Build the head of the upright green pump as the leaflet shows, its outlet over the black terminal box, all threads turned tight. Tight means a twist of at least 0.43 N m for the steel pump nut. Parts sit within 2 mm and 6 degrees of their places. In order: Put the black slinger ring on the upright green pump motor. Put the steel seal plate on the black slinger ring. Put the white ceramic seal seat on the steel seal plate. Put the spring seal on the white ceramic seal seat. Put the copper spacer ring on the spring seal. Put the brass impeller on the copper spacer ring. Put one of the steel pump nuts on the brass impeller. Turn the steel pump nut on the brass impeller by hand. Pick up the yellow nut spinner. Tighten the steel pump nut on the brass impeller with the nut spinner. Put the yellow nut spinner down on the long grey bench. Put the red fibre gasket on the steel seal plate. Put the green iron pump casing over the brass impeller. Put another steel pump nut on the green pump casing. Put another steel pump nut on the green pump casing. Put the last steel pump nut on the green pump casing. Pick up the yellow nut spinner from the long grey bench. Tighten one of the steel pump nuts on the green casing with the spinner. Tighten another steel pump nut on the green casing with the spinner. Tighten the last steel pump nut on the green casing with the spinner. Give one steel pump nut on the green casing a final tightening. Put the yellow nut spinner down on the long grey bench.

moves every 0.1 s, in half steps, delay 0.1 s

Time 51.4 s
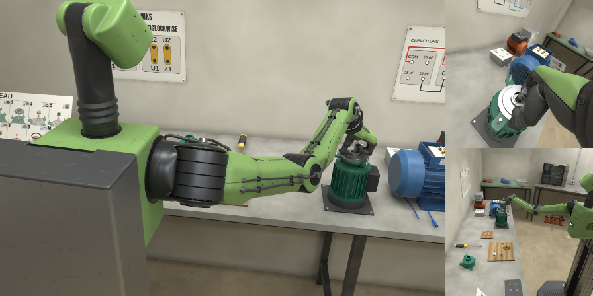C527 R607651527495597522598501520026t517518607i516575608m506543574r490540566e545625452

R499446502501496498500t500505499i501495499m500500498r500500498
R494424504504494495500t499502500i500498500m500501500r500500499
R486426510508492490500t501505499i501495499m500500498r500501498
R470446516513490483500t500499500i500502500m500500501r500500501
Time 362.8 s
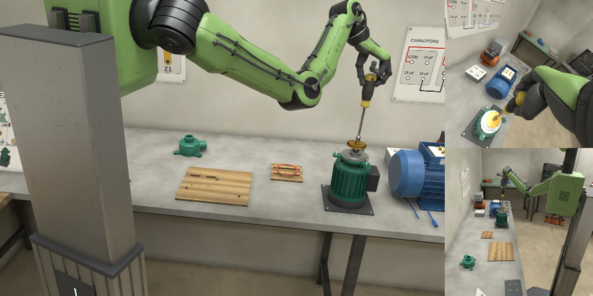C527 R607589527501600505600499492023t508528623i524563625m507568624r490543556e545580476

R500502500499502502500t516534486i497486495m499482494
R502502501497496503500t508513497i499495498m499493498
R501502503490486503500t500499500i500501500m500501500
R499500504483474500500t500498500i500502500m500502500
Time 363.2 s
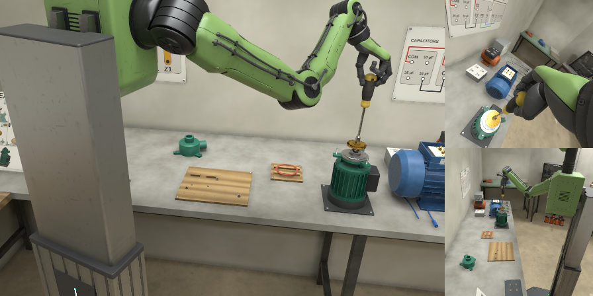C527 R607589528500600501600500497026t508526623i524564625m507569624r490543556e545579477

R498500506471454497500t500498500i500503500m500503500
R497500507464440495500t500497500i500504500m500504500
R497498507471450493500t504495500i500505500m500504500r500498504
R498498506481466493500t505497501m500502501r500497506
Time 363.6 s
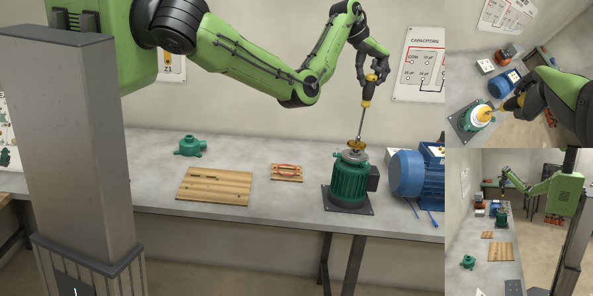C527 R607589528505598482596500529032t508523623i524568625m507573624r490543556e544579478

R497500503482468491500t505499501m499498501r500497507
R495502502478462490500t504501501r500499506
R497500503484472492500i499500500
Rm500499500
